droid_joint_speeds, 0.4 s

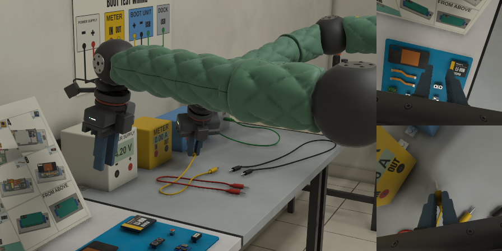R joints 85 34 -98 87 -117 90 -62, 906 -217 810, 20 -37 -91, -88 -48 0, 11. L joints 89 38 -90 74 -94 80 -161, 992 271 936, 16 -6 -98, -29 -96 1, 24. Torso joints 611. Base. Camera 587 1404 1349, 19 -94 -27, -98 -20 1

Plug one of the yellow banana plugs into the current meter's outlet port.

[0.05, 0.21, -0.08, 0.18, -0.12, -0.62, -1.29, 1.00, 0.00, 0.00, 0.00, 0.00, 0.00, 0.00, 0.00, 0.78, 0.000, 0.000, 0.000, 0.000]
